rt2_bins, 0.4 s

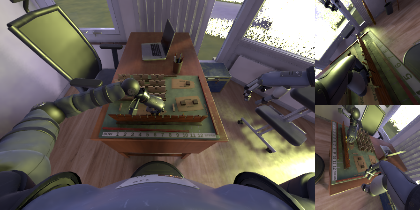R 383 -368 251, 0 1 -100, 65 76 0, 20, tips 15 29 125, 24 64 125, 6 64 125, -10 40 66, -21 39 60. L 423 6 63, 0 0 -100, 1 100 0, 0, tips 21 -44 80, 18 -47 124, 6 -44 75, -10 -40 66, -22 -39 60. Base. Head 0 54. Camera 133 0 568, 58 0 -82, 0 -100 0

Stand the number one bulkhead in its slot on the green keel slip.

0 128 128 128 128 128 128 202 128 128 128 128 128 128 128 128 128 128 128 128 128 128 128 128 128 119 128 128 128 255 128 128 128 128 128 128 128 128 128 128 128 128 128 128 128 128 128 128 128 128
